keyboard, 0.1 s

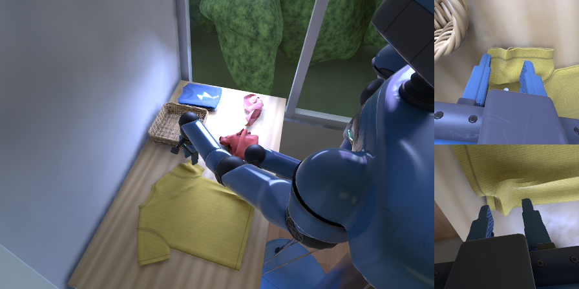R 153 995 635, 0 100 0, -95 0 32, 40. L -83 995 793, 0 100 0, 65 0 -76, 40. Base. Camera 1036, 2 75 66, 100 -3 0

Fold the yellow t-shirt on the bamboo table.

R> r2 e3 L> r2 q3
